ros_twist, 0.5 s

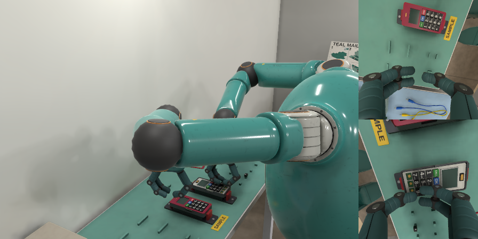R 309 -19 843, 0 1 -100, 99 -11 0, 3, tips 0 -11 130, 12 10 131, -12 8 130. L 347 249 941, -1 0 -100, -99 -14 1, 12, tips 0 15 130, 12 -14 130, -12 -14 130. Base. Camera -147 1015 1555, 48 -79 -39, -86 -51 -2

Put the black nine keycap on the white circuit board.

right_twist: {linear: {x: 0.000, y: 0.000, z: -0.007}, angular: {x: 0.00, y: 0.00, z: -0.08}}
right_gripper: {position: 0.000}
right_thumb: {thumb_x: 0.000, thumb_y: 0.000, thumb_z: 0.000}
right_index: {index_x: 0.000, index_y: 0.000, index_z: 0.000}
right_middle: {middle_x: 0.000, middle_y: 0.000, middle_z: 0.000}
left_twist: {linear: {x: 0.000, y: 0.000, z: 0.000}, angular: {x: 0.00, y: 0.00, z: 0.00}}
left_gripper: {position: 0.011}
left_thumb: {thumb_x: 0.000, thumb_y: 0.000, thumb_z: 0.000}
left_index: {index_x: 0.000, index_y: 0.000, index_z: 0.000}
left_middle: {middle_x: 0.000, middle_y: 0.000, middle_z: 0.000}
cmd_vel: {linear: {x: 0.000, y: 0.000}, angular: {z: 0.000}}
